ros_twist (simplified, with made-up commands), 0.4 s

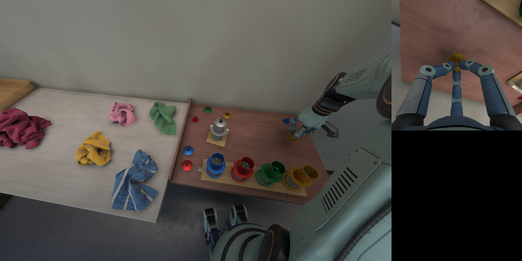R 357 -296 929, 0 0 -100, 34 94 0, 7, tips 0 -11 146, 11 6 146, -10 6 146. Base. Camera 51 203 1426, 60 -6 -80, -10 -100 0

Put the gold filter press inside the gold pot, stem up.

twist: {linear: {x: -0.188, y: 0.058, z: 0.110}, angular: {x: 0.00, y: 0.00, z: 0.00}}
gripper: {position: 0.000}
thumb: {thumb_x: 0.000, thumb_y: 0.000, thumb_z: 0.000}
index: {index_x: 0.000, index_y: 0.000, index_z: 0.000}
middle: {middle_x: 0.000, middle_y: 0.000, middle_z: 0.000}
cmd_vel: {linear: {x: 0.000, y: 0.000}, angular: {z: 0.000}}
